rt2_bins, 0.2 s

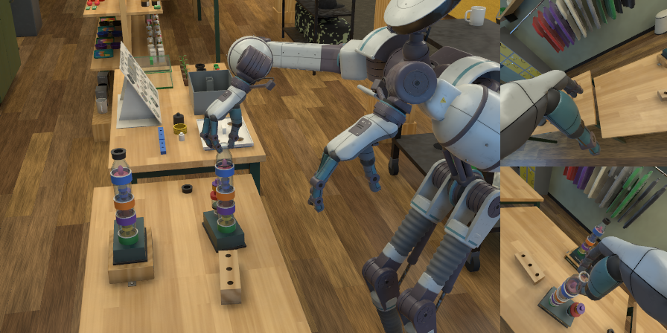R 659 -177 346, 1 3 -100, 100 5 1, 21, tips 22 38 153, 34 80 155, 8 79 154. L 662 458 502, 1 0 -100, -100 0 -1, 119, tips 22 14 152, 30 -130 154, 6 -130 154. Base. Camera 1311 1374 1123, -38 -81 -45, -90 43 -1

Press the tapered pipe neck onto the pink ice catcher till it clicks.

0 128 128 123 128 128 128 241 128 128 128 128 128 128 128 128 128 128 128 128 128 128 128 0 128 128 128 128 128 128 128 128 128 128 128 128
